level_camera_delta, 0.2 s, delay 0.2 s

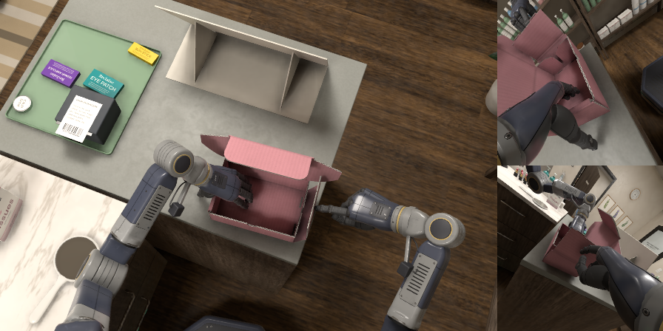R 227 1111 272, -33 93 17, -84 -37 39, 0, tips 32 78 94, 30 115 119, 5 40 64, -10 38 58, -22 38 54. L -59 1191 337, -5 100 4, -98 -6 20, 96, tips 15 12 123, 21 -106 124, 4 -108 125, -12 -106 122, -28 -105 102. Base. Camera 2096, 0 94 34, 100 0 0

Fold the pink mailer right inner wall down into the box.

R442492517499495497500t500500500i499498501m500500500r500500501l501499501 L499515499499500507500t500500500i500499500m498497501r500500500l500500500 B500500500
